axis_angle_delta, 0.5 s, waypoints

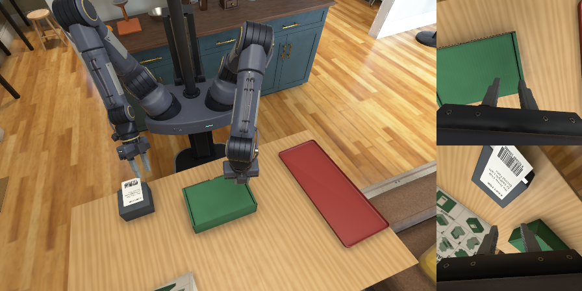R 421 -215 178, 56 11 -82, -73 53 -43, 40. L 520 139 169, -11 5 -99, 11 99 3, 32. Base. Camera 924 43 901, -62 4 -78, 15 99 -6

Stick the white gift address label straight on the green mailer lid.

right position: -5.7 -6.1 -3.2; rotation: -0.28 -0.62 0.74 31.3
left position: 3.2 2.0 -0.5; rotation: -0.14 0.27 0.95 18.2
